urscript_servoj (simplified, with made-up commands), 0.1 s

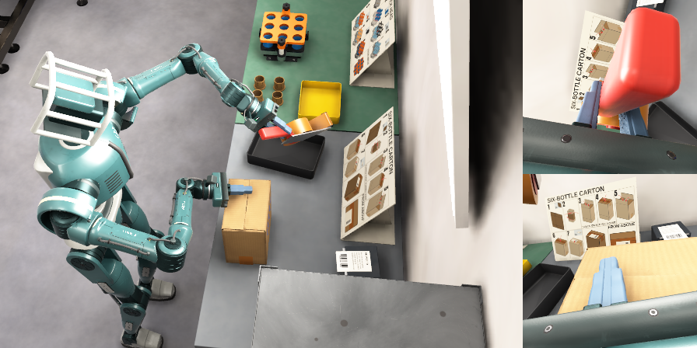R joints 82 13 -109 109 -5 -83 106, 526 48 1091, 96 22 -19, 22 -97 1, 0. L joints 99 40 -80 94 61 -70 -34, 634 159 1269, 77 -12 -62, -63 -2 -78, 22. Torso joints 497. Base. Camera 727 -1040 2703, -8 58 -81, 99 12 -2
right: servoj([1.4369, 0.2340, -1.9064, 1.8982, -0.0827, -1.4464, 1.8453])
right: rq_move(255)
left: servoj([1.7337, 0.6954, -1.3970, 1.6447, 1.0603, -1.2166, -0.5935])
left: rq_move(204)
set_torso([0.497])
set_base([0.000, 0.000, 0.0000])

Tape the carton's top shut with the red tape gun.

right: servoj([1.4325, 0.2327, -1.9078, 1.8884, -0.0665, -1.4312, 1.8433])
right: rq_move(253)
left: servoj([1.7837, 0.6170, -1.3362, 1.5894, 1.0821, -1.3032, -0.3140])
left: rq_move(255)
set_base([0.000, 0.000, -0.0001])
